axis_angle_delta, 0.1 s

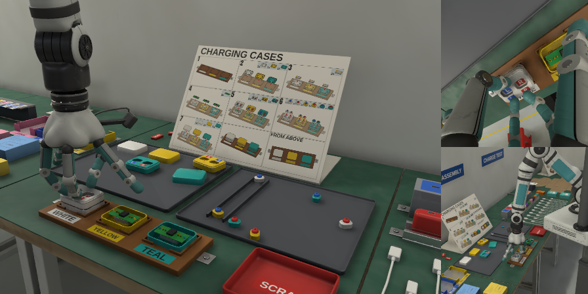R 322 264 53, 0 0 -100, -93 -37 0, 30, tips 0 -22 145, 110 -36 132, 14 19 145, -13 19 145, -112 -36 130. Base. Camera 136 -395 370, 57 74 -35, 79 -61 2

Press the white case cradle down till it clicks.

position: -0.1 -0.1 -1.1; gripper: 3.8; thumb: 0.0 -0.4 0.2; index: 0.2 0.0 -0.2; middle: 0.2 0.3 0.2; ring: -0.3 0.3 0.2; little: -0.2 -0.1 -0.2
base: 0.0 0.0 0.0
